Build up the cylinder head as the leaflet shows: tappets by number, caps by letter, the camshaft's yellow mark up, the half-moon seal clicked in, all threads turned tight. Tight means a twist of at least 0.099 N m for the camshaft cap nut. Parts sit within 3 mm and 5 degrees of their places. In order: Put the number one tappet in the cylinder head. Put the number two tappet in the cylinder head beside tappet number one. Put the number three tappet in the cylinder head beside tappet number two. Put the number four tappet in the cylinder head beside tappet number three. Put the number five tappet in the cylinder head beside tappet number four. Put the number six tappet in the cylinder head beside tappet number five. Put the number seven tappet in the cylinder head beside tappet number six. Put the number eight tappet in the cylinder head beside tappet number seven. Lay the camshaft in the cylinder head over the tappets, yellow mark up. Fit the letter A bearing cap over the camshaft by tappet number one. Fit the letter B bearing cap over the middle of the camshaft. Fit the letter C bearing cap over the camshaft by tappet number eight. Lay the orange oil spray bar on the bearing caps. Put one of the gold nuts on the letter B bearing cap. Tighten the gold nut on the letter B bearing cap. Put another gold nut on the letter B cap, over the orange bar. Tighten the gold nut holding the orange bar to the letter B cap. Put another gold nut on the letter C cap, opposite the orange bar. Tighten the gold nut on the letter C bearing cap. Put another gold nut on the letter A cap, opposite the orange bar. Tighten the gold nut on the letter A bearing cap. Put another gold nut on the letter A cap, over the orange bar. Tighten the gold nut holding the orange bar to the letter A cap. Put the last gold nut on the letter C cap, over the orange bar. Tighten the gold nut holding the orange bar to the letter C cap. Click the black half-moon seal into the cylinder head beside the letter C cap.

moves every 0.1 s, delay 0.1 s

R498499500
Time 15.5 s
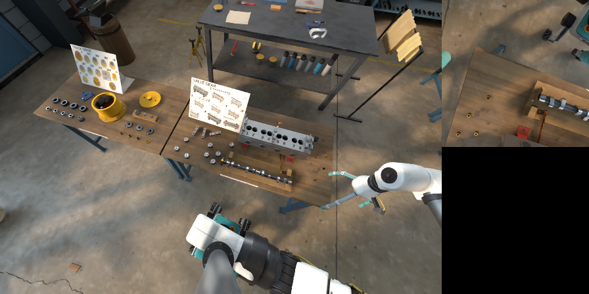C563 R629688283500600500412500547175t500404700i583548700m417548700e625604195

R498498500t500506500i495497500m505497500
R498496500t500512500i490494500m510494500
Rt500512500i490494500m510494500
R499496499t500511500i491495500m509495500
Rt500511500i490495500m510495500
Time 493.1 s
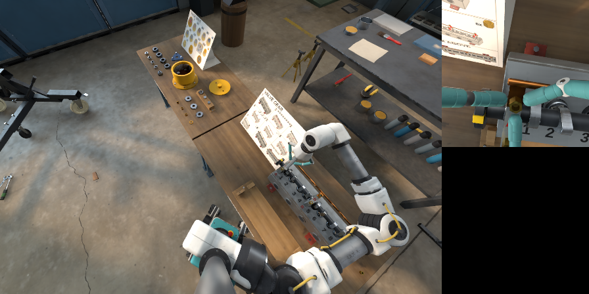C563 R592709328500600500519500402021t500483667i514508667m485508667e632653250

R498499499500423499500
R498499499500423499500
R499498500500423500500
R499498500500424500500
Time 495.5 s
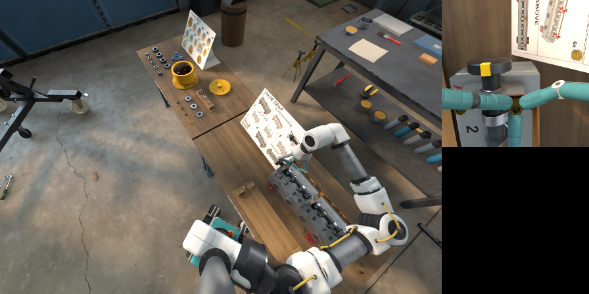C563 R592710328500600500599500487009t500490666i509506666m490505667e632653250

R498498499500576500500m509496495
R498498499500576500500
R498498499500576500500
R498498499500576500500
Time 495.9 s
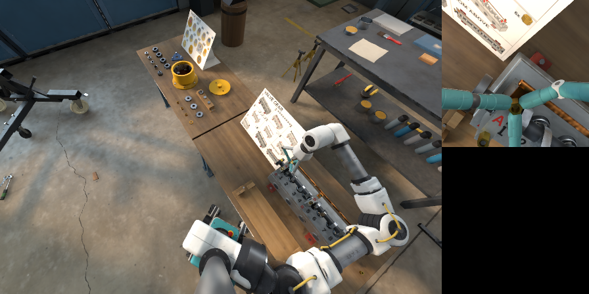C563 R592710328500600500556500417009t500490666i510506667m490505667e632653250

R498498499500576500500e501499498
R498498499500577500500
R498498499500577500500
R498498499500577500500
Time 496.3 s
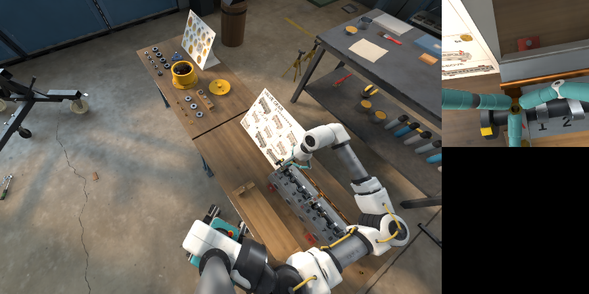C563 R592710328499600500474500403009t500489666i510506667m490505666e632653250

R498498499500576500500
R498498499500576499500
R498498500500576499500
R498498500500576500500e500499499
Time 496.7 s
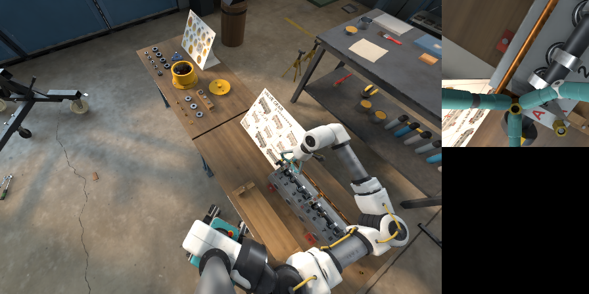C563 R592710328500600500410500456009t500489666i510506667m490505667e632653250

R498498500500576500500
R498498499500577500500
R498498499500577500500
R498498500500573500500
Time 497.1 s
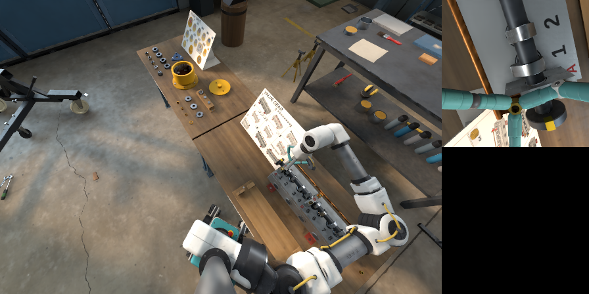C563 R592710328500600500408500539009t500489666i510505667m490505667e632653250

R498498500500553500500
hold
hold
hold
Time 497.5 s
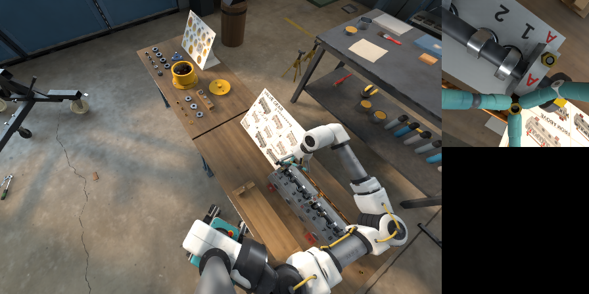C563 R592710328500600500443499582009t500489666i509505667m490505667e632654250

hold
hold
R498496499500495499500t500503499i496497498m505499498
R498495499500486499500t500501500i499500500m501500500
R498495499500466499500t500499500i501500500m499500500
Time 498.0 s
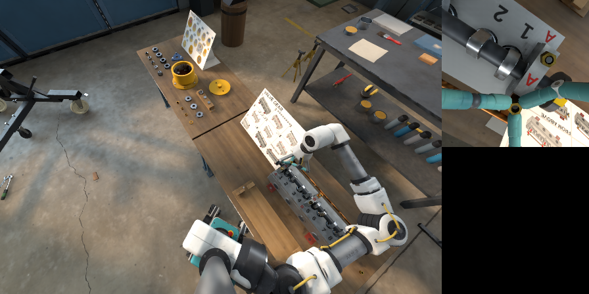C563 R592710328500600500442499582009t500489667i509506667m490505667e632654250

R498496500500447500500t500498499i502501499m498501499e501497498
R498498500500432500500t500498499i502501499m498501499
R499499500500426500500t500497500i503502500m498502500
R499499499500424499500
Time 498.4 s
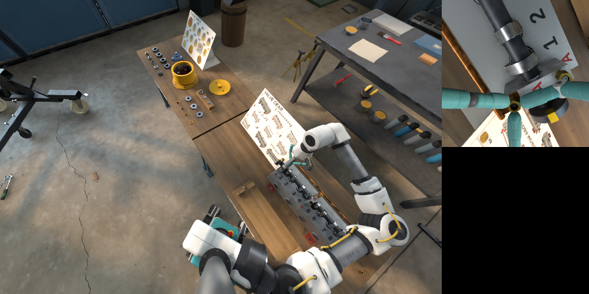C563 R592709328500600501407499537014t500486667i511507666m488506666e632653251

R499499499500424499500t500498500m499501500
R499499499500424499500i501501500
R498499500500424500500t500499500m499501500
R498499500500424500500i501500501
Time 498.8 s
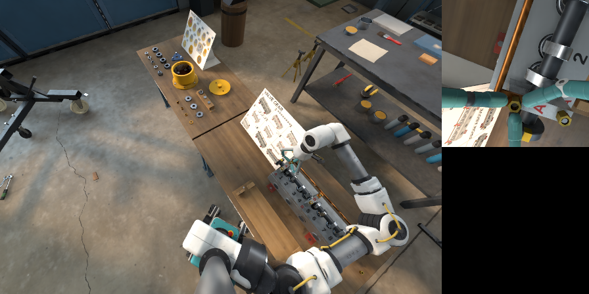C563 R592709328500600500411500454019t500484667i513508667m486507667e632653251

R498499500500424500500t500500501i501500501e501499498
R499499499500424499500m500500501
R499498499501424499500
R499498499501424500500
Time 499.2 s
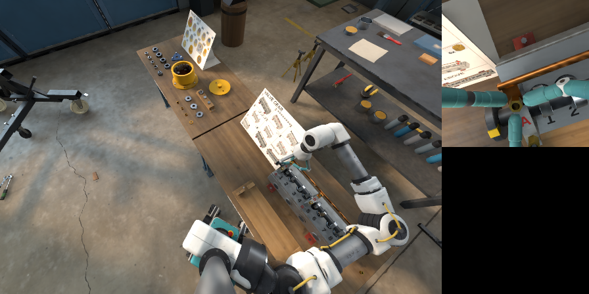C563 R592709328500600500476500403020t500484668i514508668m486508667e632652251

R499498500500423500500
R499499500500423500500
R498499500500423499500
R498499499500424500500
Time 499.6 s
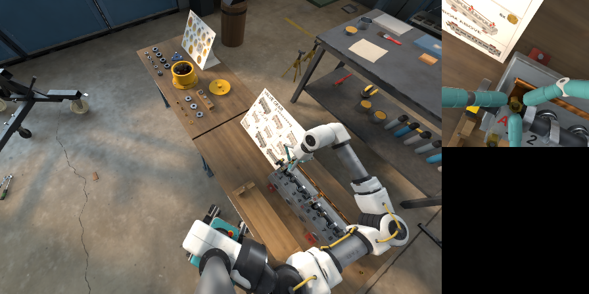C563 R592709328500600500558500418020t500484668i514508668m486508668e632653250

R498499499500424500500e501498498
R499499499500424500500
R499499500500424500500
R499498500501424500500
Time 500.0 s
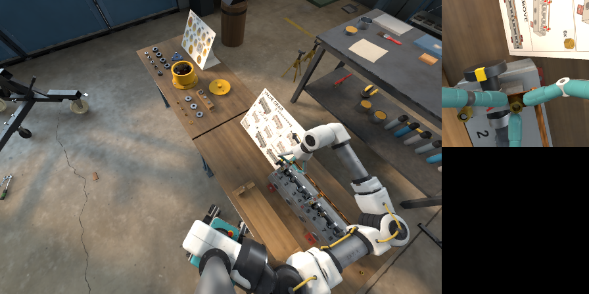C563 R592709328500600500599500490020t500484668i514508668m486508668e632652250

R499498500500424500500
R499499500500424499500
R498499499500427499500
R498499499500447500500
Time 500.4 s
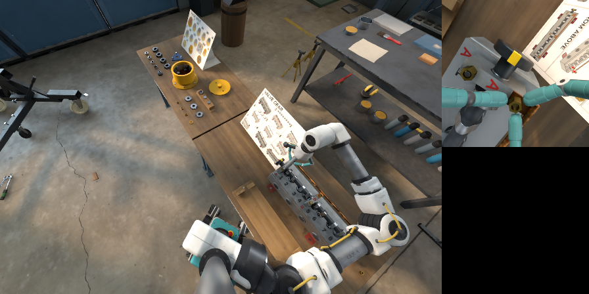C563 R592709328500600500573500568020t500484668i514508668m486508668e632652250

R498499499500470500500
hold
hold
hold
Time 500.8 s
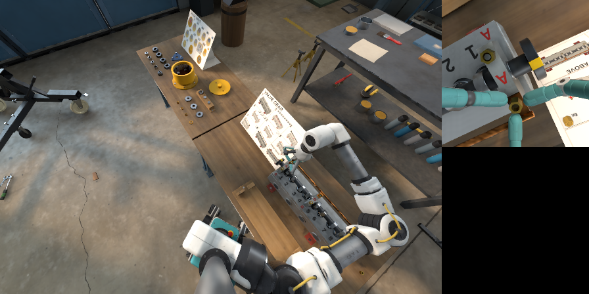C563 R592709328500600500544500590020t500484668i514508668m486508668e632653250

hold
hold
hold
R498499499
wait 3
R499500499500506500500t500503500i498499500m503499500
R499501499500514500500t500505500i496498500m505497500
R499501499500534500500t500505500i496498500e501499497
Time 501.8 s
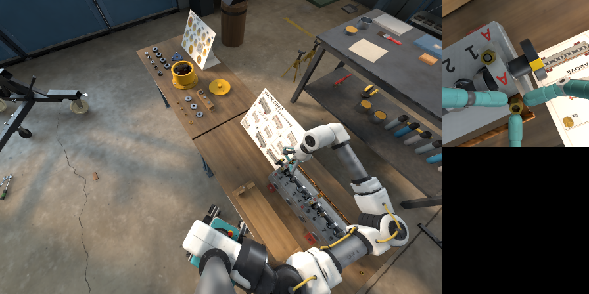C563 R592709328500600500545500589019t500484668i514508668m486508668e632653250

R499500500500552500500t500505500i496498500m501499500
R499499500500567500500t500505500i499500500
R499499500500573500500t500503498i497498498m504497498
R499499500500575500500t500505495i493496495m508495495
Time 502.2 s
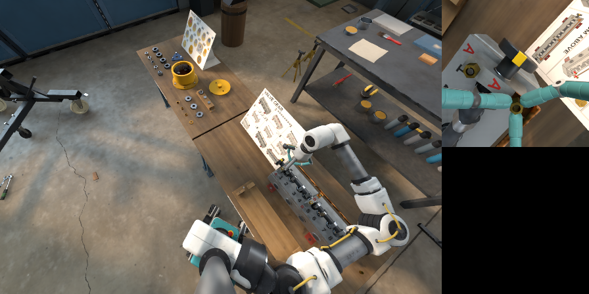C563 R592710328500600500581500559011t500490668i511506668m489507668e632653250

R499499500500575500500t500507494i490494494m511493494
R499499499500575500500m509494494
R499498499500576500500i491495495m509495495e501499498
R499498499500576500500
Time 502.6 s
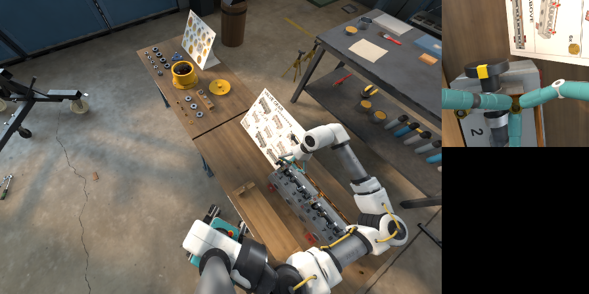C563 R592710328500600500598500479009t500490667i510506667m490505667e632653250

R499498499500576500500m509496495
R498498499500576500500
R499498499500576500500
R498498499500575500500
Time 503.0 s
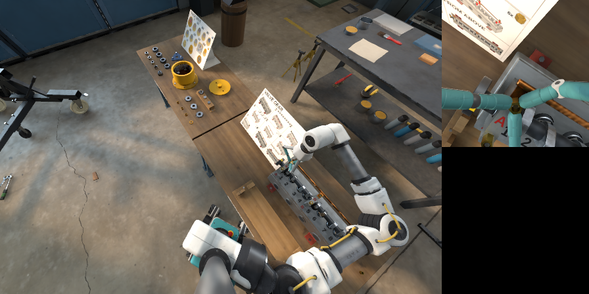C563 R592710328500600500548500412009t500490667i510506667m490505667e632653250

R498498499500575500500e501499497
R498498498500575500500
R498498498500572500500
R498498498500552500500
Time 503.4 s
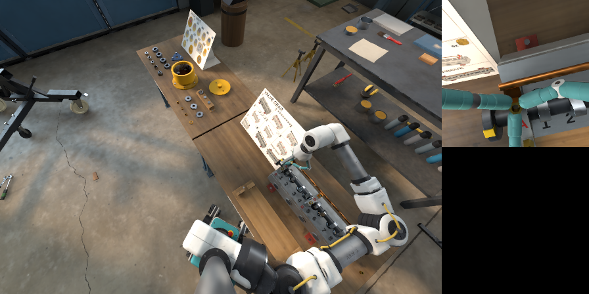C563 R592710328500600500477500403009t500490667i510506667m490505667e632653250

R498498499500529499500
hold
hold
R498498499501501500500
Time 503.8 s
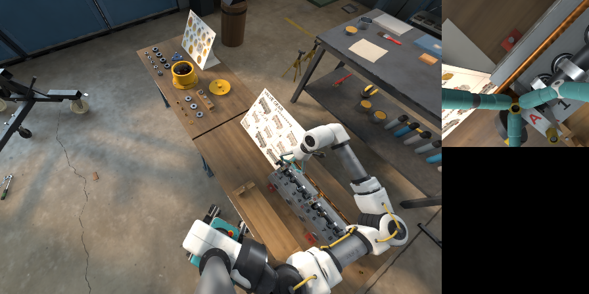C563 R592710328500600500428500430009t500490667i510505667m490505667e632653250

Rm510497495
hold
hold
R498498499500502500500t500512492i485492490m516494490
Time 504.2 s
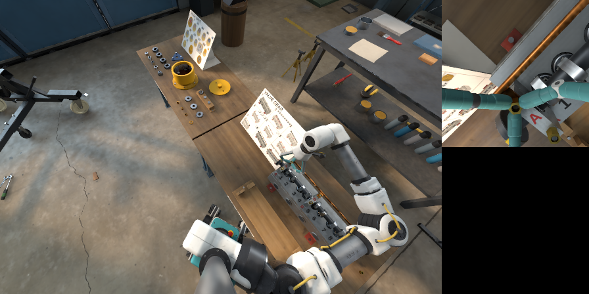C563 R592710328500600500428500431009t500490667i510506667m490505667e632653250

R498498498500505500500t500519486i478487483m524489483
R498498498500512500500t500520485i477486482m525488482
R498497498500518499500t500519487m526489483
R498497499500523499500
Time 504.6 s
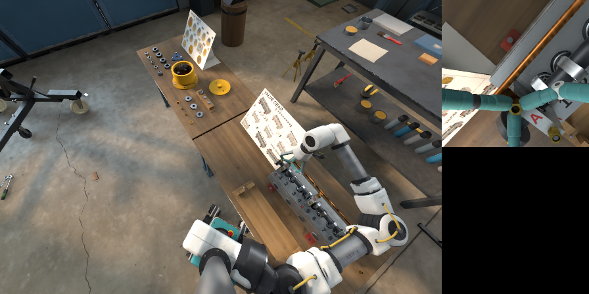C563 R592710328499600500424500435008t500491665i509506666m490504666e632653250

R498497499500524499500
R498497499501525500500m526490483
R498497499501525500500
R498497499501525499500
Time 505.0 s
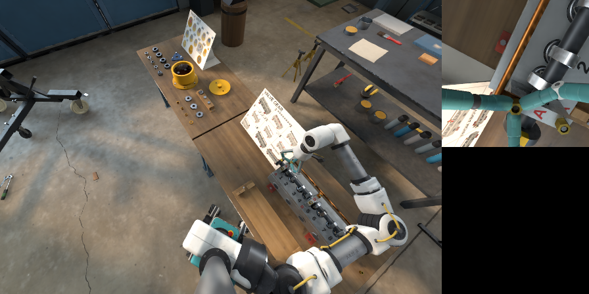C563 R592710328499600500410499456008t500491665i509506666m490504666e632654250

R497497499500525499500
R497497499500525499500
R498497499500525500500
R498497499500524500500i478484483m527491483
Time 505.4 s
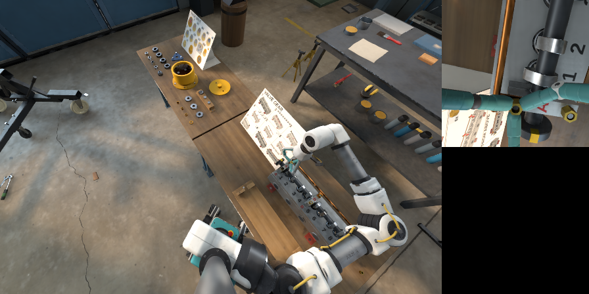C563 R592710328499600500401499483008t500491665i508506666m490504666e632654250

R498497499500524499500
R498497499500525499500
R497497499500525499500e501497498
R497497499500525499500
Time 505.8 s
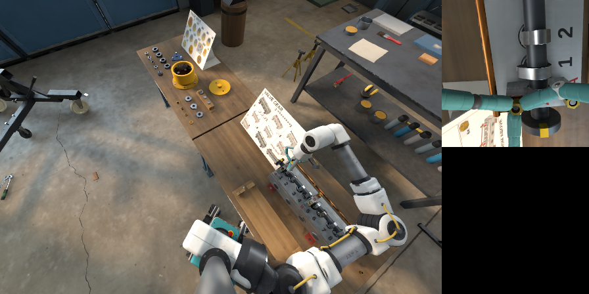C563 R592710328499600500401499511008t500491665i509507666m490504667e632654250

R498497499500525499500t500518488i478483482m528491482
R498497499500525499500
R498497499500525500500
R498497499500524500500
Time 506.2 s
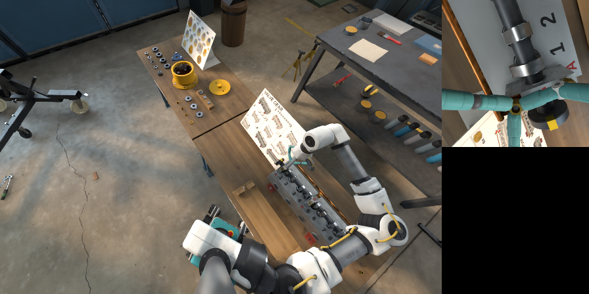C563 R592710328500600500408500538008t500491665i509507666m490504667e632653250

R498497499500524500500
R498497499500524499500
R498497499500525499500t500516490i480484483m526493484
R498497499500525499500t500514492i483485485m524495486
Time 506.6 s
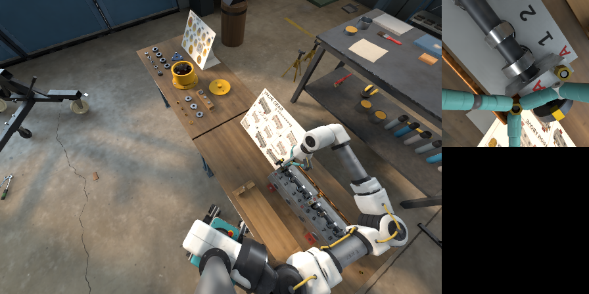C563 R592710328499600500422499562008t500491665i509506666m490505667e632654250

R498497499500524500500t500516490i480484483m526493484
R498497499500517500500t500518489i477483481m528491482
Rm527491482
hold
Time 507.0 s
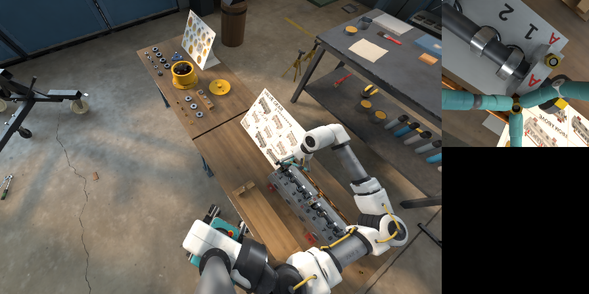C563 R592710328499600501439499579009t500491666i510506667m491506667e632654250

R497497499
hold
hold
R497496499500494499500t500509495i487491492m515495492
R497495499500486499500t500501500i499500500m501500500
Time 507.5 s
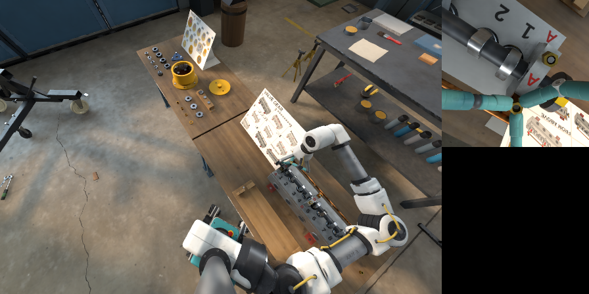C563 R592710328499600501443499582009t500491666i511506667m491506667e632654250

R497494499500468499500t500499500i500500501m499500500
R497495499500450499500t500499499i502500500m499501500
R498496500500436499500t500498499i502501500m499501500
R498498500500430499500t500498499i503502499m499501499e501498498
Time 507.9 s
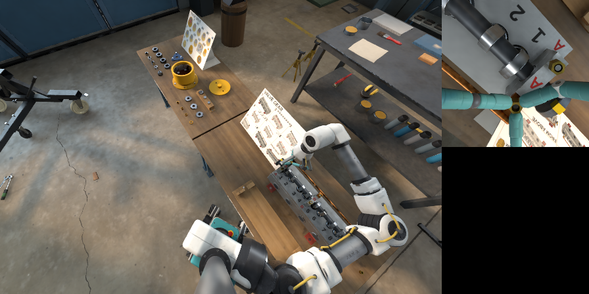C563 R592709328499600501422499563011t500489666i511506668m489507668e632654250

R499499500500429499500t500496500m498502499
R499499499500432499500i502501500
R499500499500451500500m498501500
R499500499500472500500t500499501
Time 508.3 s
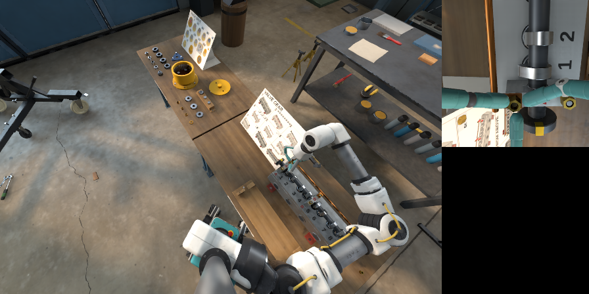C563 R592709328500600500400500490018t500485666i514508667m487509667e632653251

Rt500499501m499499500
Rt500499501
Ri500501500
hold
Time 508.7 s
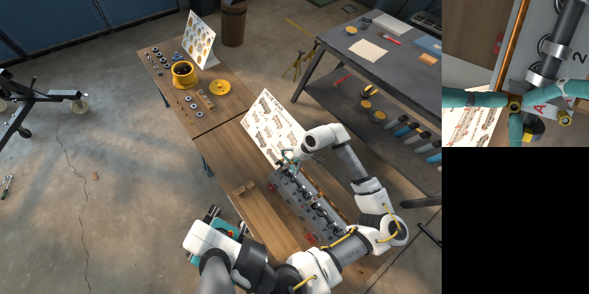C563 R592709328500600500406500466020t500484667i514508667m486508667e632653250

R498499500500501500500t500504500i496498500m504498500
R498500500500503500500
R498501500500508500500t500504500m504498500
R499501500500514500500t500501500i496498500m504498500
R499500499500520500500t500499500i496498500m504497500
